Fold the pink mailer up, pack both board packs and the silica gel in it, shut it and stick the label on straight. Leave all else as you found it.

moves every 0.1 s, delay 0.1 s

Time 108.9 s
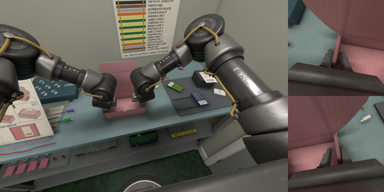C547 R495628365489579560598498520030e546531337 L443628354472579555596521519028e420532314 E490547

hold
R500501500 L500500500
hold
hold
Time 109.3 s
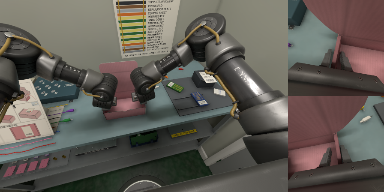C547 R495627365489579561598498520030e546531337 L443628354471578555596521520028e420531315 E490547

hold
R501501498 L500500498
hold
hold
hold
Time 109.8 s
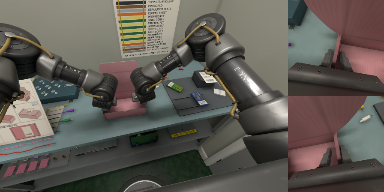C547 R495627365489579561598498520030e546531337 L443628354471578555596521520028e420531315 E490547

R504483494498500500520 L503478490496500497512e491476492
R507466488495500499500 L504456481491501494500e478456482
R509454483492501499500 L497443477486507492500e455449471
R511458483489500498538 L488448480484515493490
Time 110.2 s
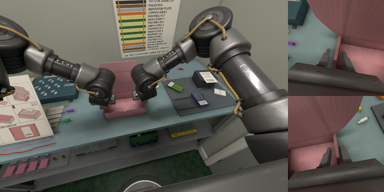C547 R497621363489580559598499520036e549525335 L444620350474582551597519518040e417523311 E490547

R522474500488496495500 L480458490485525495500
R535493521488492491500 L477468498487531497500
R546504533488489491500 L477473503489534498500
R549504535489487494500e551504499 L477472504491534499500
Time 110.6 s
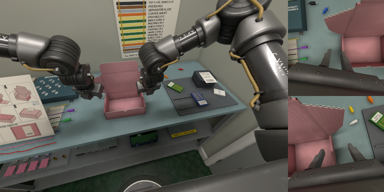C547 R505610363493589546597495525074e562517334 L438603346493592539598513487030e394512298 E490547

R550501532490485497500 L476472502491534499500
R548498530492484498500 L476472501491534499500e479492477
R548499530494483500500 L479474504492534499500e492490486
R548501531495482502500 L485476511492534499500e506489497
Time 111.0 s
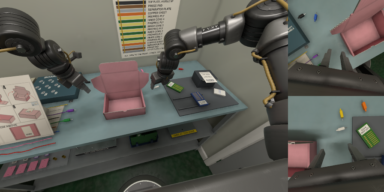C547 R524611376491595531590494544074e581518333 L428592347510596526582507443030e379510287 E490547

R549501530497482503500e542514492 L497479521493535499500e524489512
R549502528499481504500e539518492 L506482529493535499500
R545508524501483504500e534522494 L514486534494532500500
R538514520502485503500e527525496 L517489534496528500500
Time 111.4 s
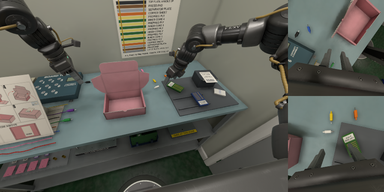C547 R543611387481595523576499565074e598523330 L426583354520598509547498412030e387505289 E490547

R526514514502490502500 L514493527498521500500
R515509508502494501500 L508496517499512499500
R505502503 L502498506500505499500
hold
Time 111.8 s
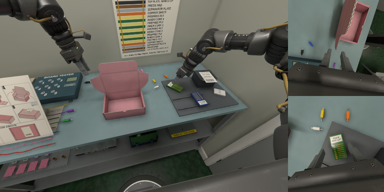C547 R555616393474594522565500576074e605531328 L431580365522598498518494402030e407505300 E490547

R499499499500500500500
hold
hold
hold
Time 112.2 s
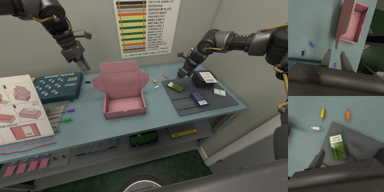C547 R555616394474594522565500576074e606531328 L431579365522598498518494402030e407505300 E490547

hold
R499499499
hold
hold
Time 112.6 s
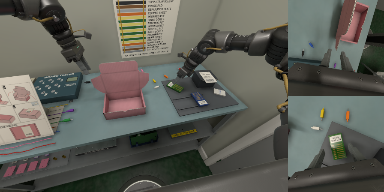C547 R555616394474594522565500576074e606531328 L431579365522598498518494402030e407505300 E490547

R500500500
hold
hold
R500515500500499500500 L500500500
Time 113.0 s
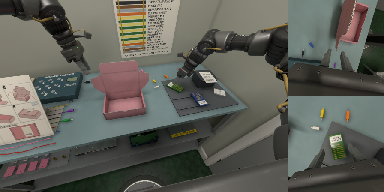C547 R555616393474594522565500576074e606531328 L431579365522598498518494402030e407505300 E490547

R501529500
R502536500
R502530501
R501522500
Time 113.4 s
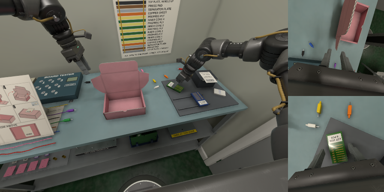C547 R555626394474594522564500577074e605536330 L431580365522598498518494402030e407505300 E490547

R500513500
R499506500
hold
hold
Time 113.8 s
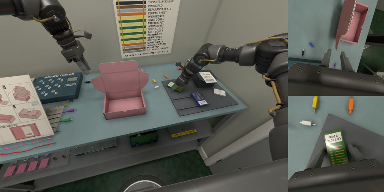C547 R555631394474594522564500576074e605540331 L431579365522598498518494402030e407505300 E490547

R500500500500500500496
hold
hold
hold
R500500500500500500496
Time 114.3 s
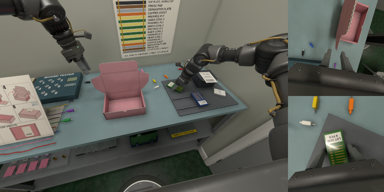C547 R555631394474594522564500576070e605540331 L431579365522598498518494402030e407505300 E490547

hold
R500499499500500500496
R500499499
R500499500500500500496
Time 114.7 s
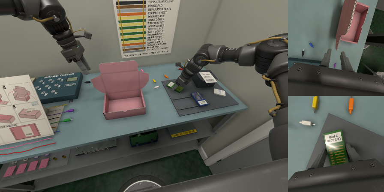C547 R555631394474594522564500576062e605540331 L431580365522598498518494402030e407505300 E490547

R500500500
R500500500500500500496
hold
R500500500500500500496
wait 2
R500475500
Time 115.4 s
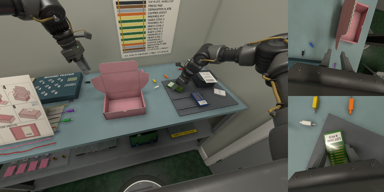C547 R555631394474594522564500576058e605540331 L431579365522598498518494402030e407505300 E490547

R499450498
R490438492499504499500
R480450481496509498500
R466470470495516498500e485475500
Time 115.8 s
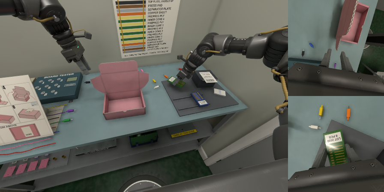C547 R554617393474594522566500575058e606532328 L431580365522598498518494402030e407505300 E490547

R458488461494521497500
R455497455496524497500
R455497453499525497500
R456496450502525498500
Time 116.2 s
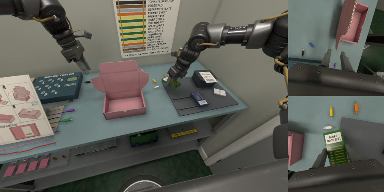C547 R540609379484596521583502556058e599524329 L431579365522598498518494402030e407504300 E490547

R457496450504524499500
R455497456505521501500e451486508
R450498464505517503500e442486506
R442500476504511503500
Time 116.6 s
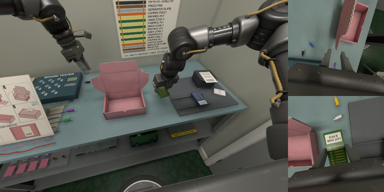C547 R522608360493595530596499527058e583520333 L431579365522598498518494402030e407505300 E490547

R436502487
R433503494
R434504495
R433503495
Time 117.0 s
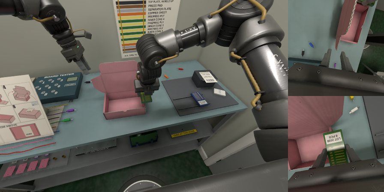C547 R499609353494594534598500517058e557519334 L431579365522598498518494402030e407505300 E490547

R434503495e436506487
R438502495
R445502496
R461501497
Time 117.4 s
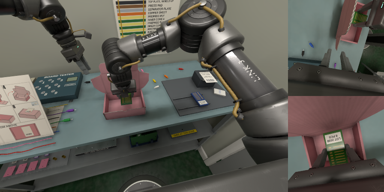C547 R473610351494594533598500517058e532521330 L431579365522598498518494402030e407504300 E490547

R478500499
R492499500
hold
hold
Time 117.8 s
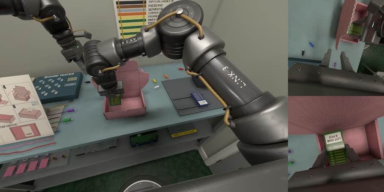C547 R461611351494594534598500517058e522524326 L431579365522598498518494402030e407504300 E490547

hold
hold
R501517500
R501533500
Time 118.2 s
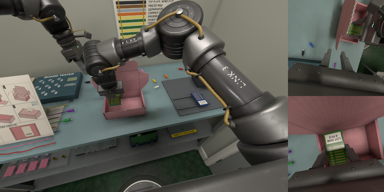C547 R461611351494594534598500518058e522524326 L431579365522598498518494402030e407504300 E490547

R501543499
R500538500
R500531499
R500522499
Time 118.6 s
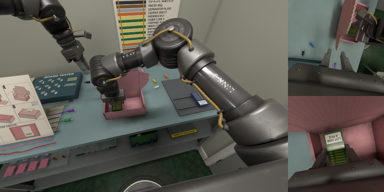C547 R461626351494594533598500517058e520536328 L431579365522598498518494402030e407504300 E490547

R501515499
R500509500500500500500
R500504500
R500502500500500500511
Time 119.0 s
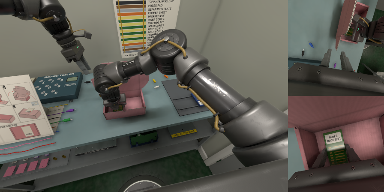C547 R461632351494594534598500518058e520539329 L431579365522598498518494402030e407504300 E490547

hold
hold
hold
hold
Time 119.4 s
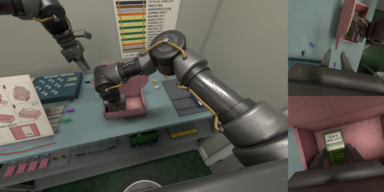C547 R461633351494594534598500518069e519539329 L431579365522598498518494402030e407505300 E490547

hold
R500474500
R503451500e507463496
R513440501
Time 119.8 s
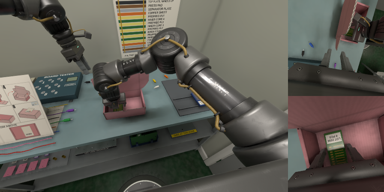C547 R461627351494594534598500518069e520537329 L431579365522598498518494402030e407505300 E490547

R528450501
R546469503
R559485505
R565496505
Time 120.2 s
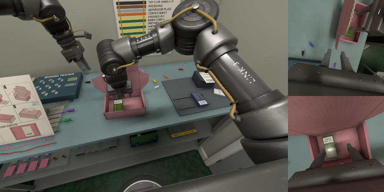C547 R474610352494594534598500518069e532522330 L431579365522598498518494402030e407505300 E490547

R566497505e561490509
R565497504
R565496504
R565496504
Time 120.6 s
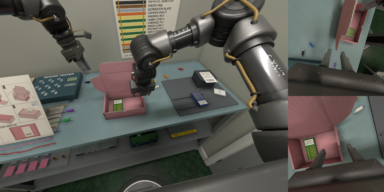C547 R500608353493594534598501518069e556518334 L431579365522598498518494402030e407505300 E490547

R564497506500500499505
R562500510
R559502513e559505489
R557503514e557507486
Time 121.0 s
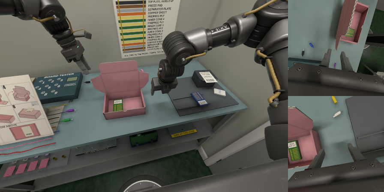C547 R525608356494594534598500518074e581519333 L431579365522598498518494402030e407504300 E490547

R557503514500499500500e556508482
R558505512
R558506510500499500500
R559505508
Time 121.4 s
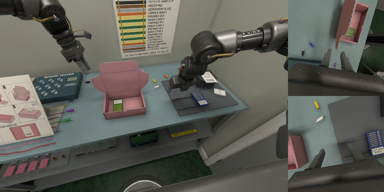C547 R550610362493594534598500519074e610524324 L431579365522598498518494402030e407505300 E490547

R558504506500499499500
R559502504
R557501502500499500500e542512466
R552507500e536513468
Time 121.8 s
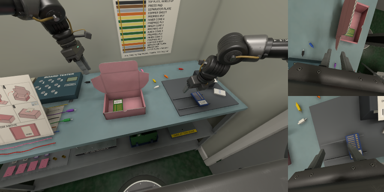C547 R571611364493594534598500520074e625529315 L431579365522598498518494402030e407505300 E490547

R544513500
R530514499
R517508500
R506503500
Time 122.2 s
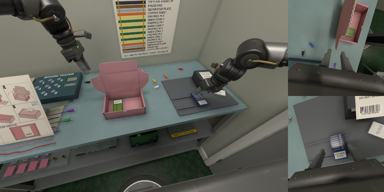C547 R586615364493594533598500521074e636534304 L431579365522598498518494402030e407505300 E490547

hold
R500500500
R500500500500499500500
hold
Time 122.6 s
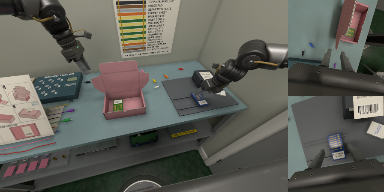C547 R587616364493594534598500521074e638535303 L431579365522598498518494402030e407505300 E490547

hold
hold
R499512499500499500500
R498524498500498500500
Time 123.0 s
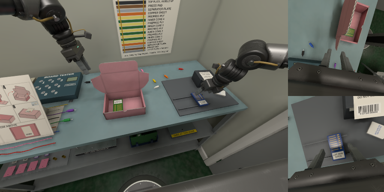C547 R587616364492594534598500522074e638535303 L431579365522598498518494402030e407505300 E490547

R499531498
R500528499500499500500
R500521499
R500513499
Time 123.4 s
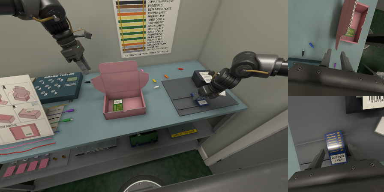C547 R587628363492594533597500524074e637541305 L431579365522598498518494402030e407504300 E490547

R500506500
R500502500
hold
R500500500500500500496
hold
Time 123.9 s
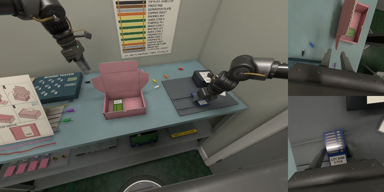C547 R587630363492594533597500524074e637542305 L431579365522598498518494402030e407505300 E490547

hold
hold
R499500500500500500496
hold
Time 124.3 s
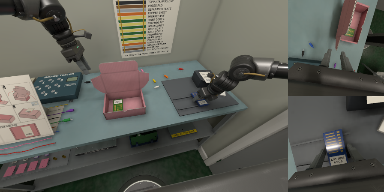C547 R587630363492594533597500524066e637542305 L431579365522598498518494402030e407505300 E490547

R500500499500500500496
hold
R500499500500500500496
hold
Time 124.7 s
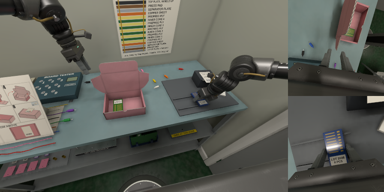C547 R587630363492594533597500524058e637542305 L431579365522598498518494402030e407505300 E490547

R500499500500500500496
R500500500
R500500500500500500496
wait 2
R500473500e502486495
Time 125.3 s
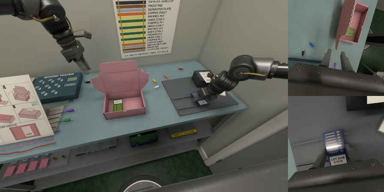C547 R587630364492594533597500524058e637542305 L431579365522598498518494402030e407505300 E490547

R497448500e501475493
R482440500e490468503
R465453499500502499500e477469517
R447471500500502498500e461470532
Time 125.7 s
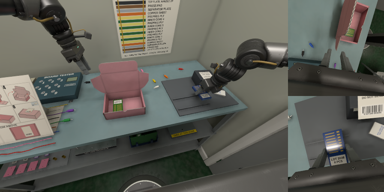C547 R583613364492594533597500523058e636535304 L431579365522598498518494402030e407505300 E490547

R435485500500502498500e451474539
R430494497500502499500e444479540
R430497494501502500500e441483537
R431498490e437486533
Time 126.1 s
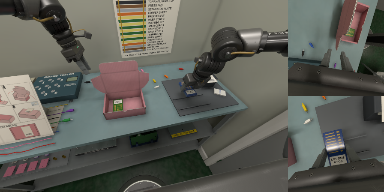C547 R558607363495594533598498520058e619524318 L431579365522598498518494402030e407504300 E490547

R431498488500501501500e436487528
R431500485e435490524
R431501485500501502500e434493519
R431503487500501502500e432496515
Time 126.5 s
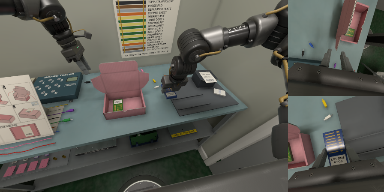C547 R531607358495594534598499519058e593519330 L431579365522598498518494402030e407505300 E490547

R431504490
R431504494
R431505497
R436505499
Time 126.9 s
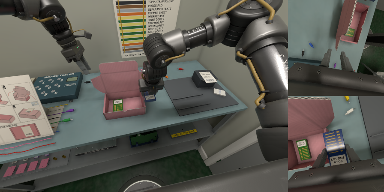C547 R503609355494594533598500518058e566518335 L431579365522598498518494402030e407505300 E490547

R443504499
R461503499e461503494
R478501499
R492499500
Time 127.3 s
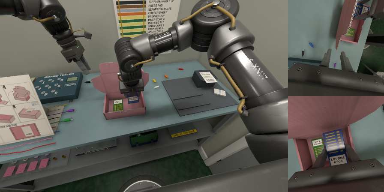C547 R484611354494594534598500518058e544521333 L431579365522598498518494402030e407504300 E490547

hold
hold
hold
hold
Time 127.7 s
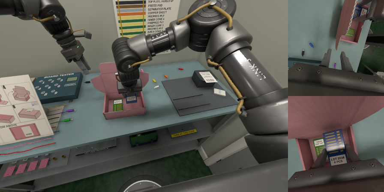C547 R482611354494594534598500518058e542521333 L431579365522598498518494402030e407504300 E490547

R500516500
R500533500
R500543500
R500538501
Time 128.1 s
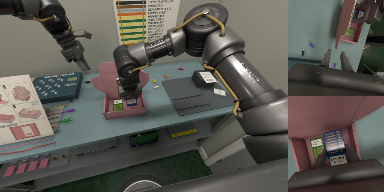C547 R482619354494594534598500518058e541526334 L431579365522598498518494402030e407505300 E490547

R500531500
R500523499
R500514499
R501509499
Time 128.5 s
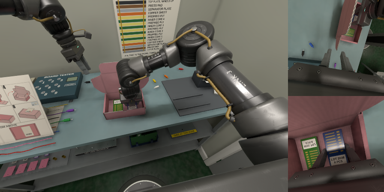C547 R482631354494594534598500518058e539535336 L431579365522598498518494402030e407504300 E490547

R501504500
R501502500500500500511
hold
hold
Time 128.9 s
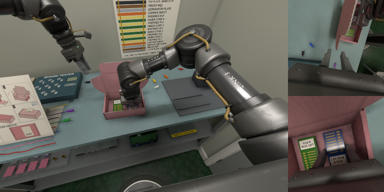C547 R482633354494594534598500518058e539537336 L431579365522598498518494402030e407504300 E490547

hold
hold
R500500500
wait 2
R500478500
R501457500e505466494
